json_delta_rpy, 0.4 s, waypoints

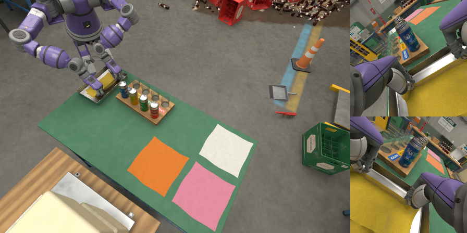R 577 -147 39, -2 0 -100, 90 44 -2, 0, tips 11 43 123, 18 52 126, 4 54 124, -13 48 122. L 519 -6 39, -1 -1 -100, -90 -44 2, 0, tips 16 -38 124, 24 -48 125, 4 -46 125, -12 -47 122. Base. Camera 1480 -214 1035, -41 33 -85, 54 84 6

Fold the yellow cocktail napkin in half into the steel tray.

{"right": {"position": {"x": 4.2, "y": 2.0, "z": -5.0}, "rotation": {"roll": 3.3, "pitch": -7.8, "yaw": -0.2}, "thumb": {"thumb_x": 5.9, "thumb_y": 17.6, "thumb_z": -7.5}, "index": {"index_x": 0.8, "index_y": -14.2, "index_z": -5.8}, "middle": {"middle_x": 0.6, "middle_y": -3.4, "middle_z": -1.7}, "ring": {"ring_x": 0.0, "ring_y": 0.4, "ring_z": 0.0}}, "left": {"position": {"x": 4.4, "y": 1.9, "z": -4.3}, "rotation": {"roll": 3.5, "pitch": -7.5, "yaw": -0.2}, "thumb": {"thumb_x": 1.1, "thumb_y": -19.1, "thumb_z": -7.7}, "index": {"index_x": -4.6, "index_y": 12.0, "index_z": -5.8}, "middle": {"middle_x": 1.0, "middle_y": 5.0, "middle_z": -3.0}, "ring": {"ring_x": 0.0, "ring_y": 0.2, "ring_z": -0.1}}}
